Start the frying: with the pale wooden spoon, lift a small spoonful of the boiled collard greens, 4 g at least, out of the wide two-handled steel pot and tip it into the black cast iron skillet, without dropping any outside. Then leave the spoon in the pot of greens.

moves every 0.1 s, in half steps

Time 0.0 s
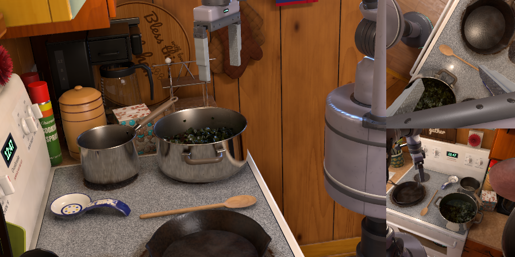C524 R506590529500600500438500421110e580509556

R500500500500500500460
R498504499500498500460
R494512498500492500460
R489526495500484500500
R483540493500476500460
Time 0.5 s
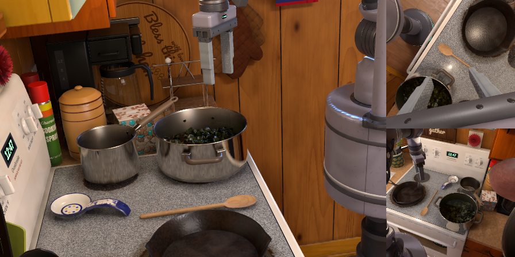C524 R504594529500600500446500416070e578510555

R478550490500470500473
R474556489500466500500
R474558489499464502500
R474560489499464502500
R474562489499464502500
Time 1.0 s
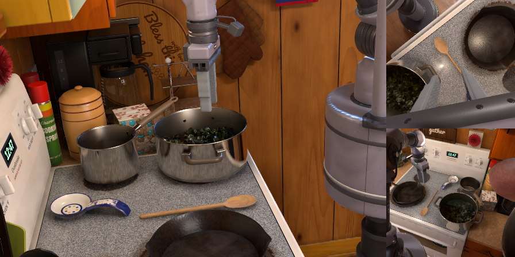C524 R497610526501600500476500403044e569515552

R472564488499464502500
R474570489499464502500
R474580489499466502500
R475590490499472502500
R481598492501478503500
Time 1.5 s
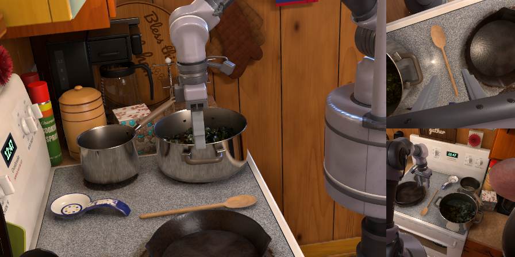C524 R490633522501600500507500400044e557525547

R487602494501486503500
R491602496499492502500
R492598497499494502500
R496590499
R500570500
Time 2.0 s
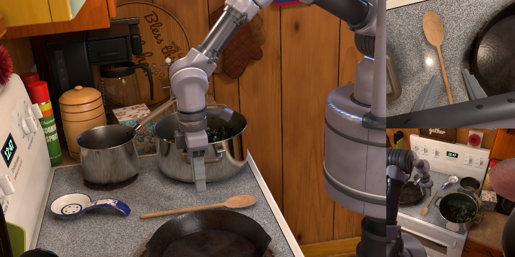C524 R489659522501600500514500401044e546539543

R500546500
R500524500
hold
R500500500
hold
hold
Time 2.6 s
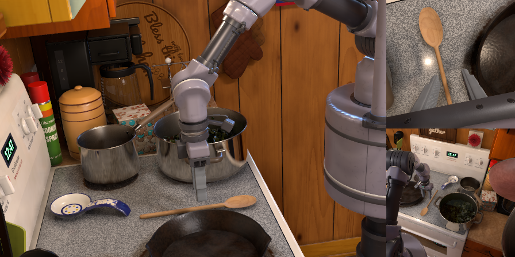C524 R489664522500600500514500401044e544542542

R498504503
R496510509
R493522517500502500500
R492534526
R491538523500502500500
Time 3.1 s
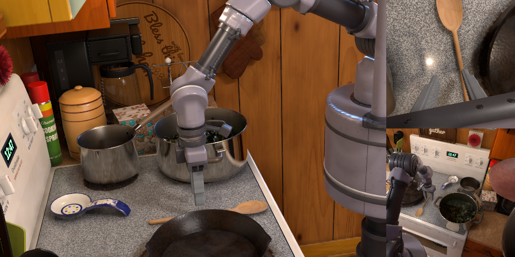C524 R487670526500600500513500401044e541545543

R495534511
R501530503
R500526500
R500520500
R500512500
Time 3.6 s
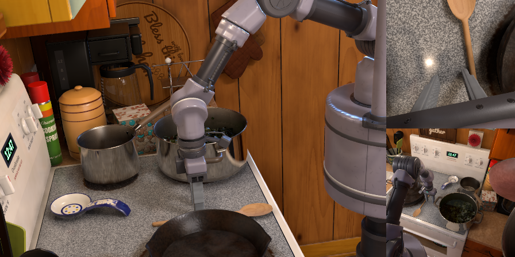C524 R487677527500600500512500401044e538551543

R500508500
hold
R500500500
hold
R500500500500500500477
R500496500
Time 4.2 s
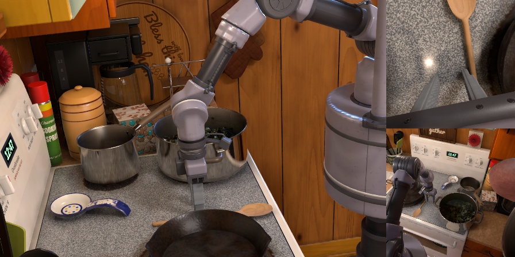C524 R487678527500600500512500401044e538551543

R500488500
R502474497
R507460493
R522464476
R539482454
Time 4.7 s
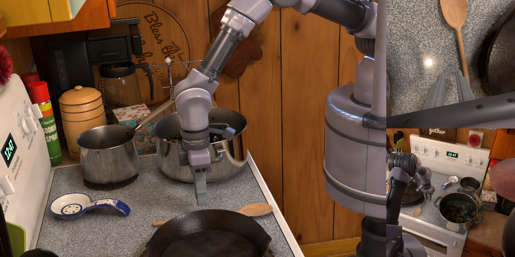C524 R490670523500600500512500401021e542545543

R540504450500498500500
R528522466
R513530485
R503530495
R501524498
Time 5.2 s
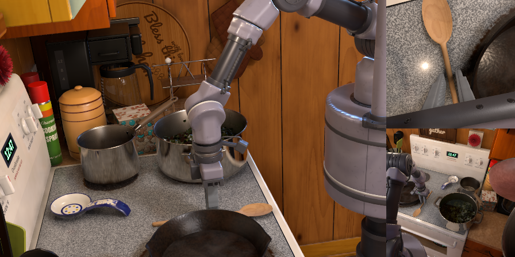C524 R495676516500600500513500401021e543547537

R500516500
hold
R500502500
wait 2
R500500500500500500478
R499502502
R501504503
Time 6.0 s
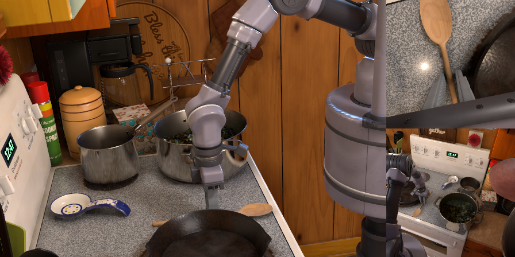C524 R495678516500600500513500401021e542548537

hold
hold
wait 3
R499488502
R499470504500502500500
R500442507500506500500
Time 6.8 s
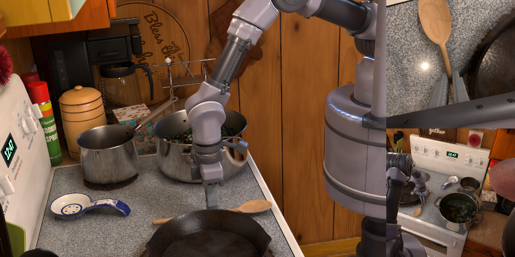C524 R495675517500600500512500401010e543546538

R499420509501508498500
R499404512501510498500
R499396512501510498500
R500392514501510498500
R497396522500514500500
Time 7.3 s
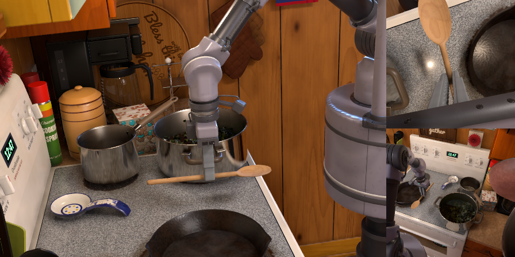C524 R495652520499600500505500400010e553530543

R490410546501520503500
R483424571501524506500
R477442589503528509500
R477458601504532512500
R478468606505534513500
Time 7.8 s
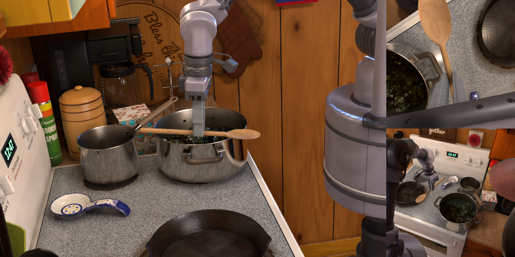C524 R490630540492600501479499402010e562519555

R479472607505534513500
R481478608507536515500
R484482611510536514500
R488484609510534514500
R490486605511534512500
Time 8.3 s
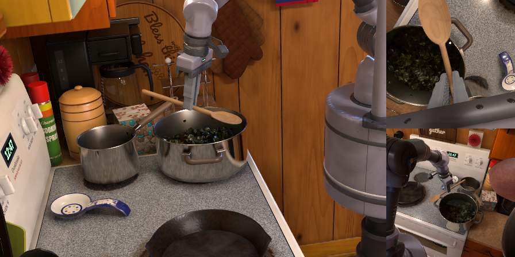C524 R485624570481598511449499414010e566515565

R493486605511536512500
R495486601511536512500
R498484598514536512500
R499484597515536510500
R499486592515534510500
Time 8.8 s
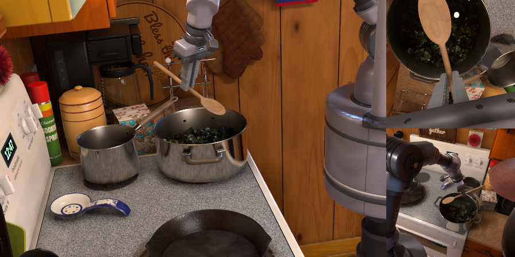C524 R484620598477593527423500436010e568514572

R502486589516534509500
R504486586514536507500
R504486583514536507500
R504488578517536507500
R505488574518536505500
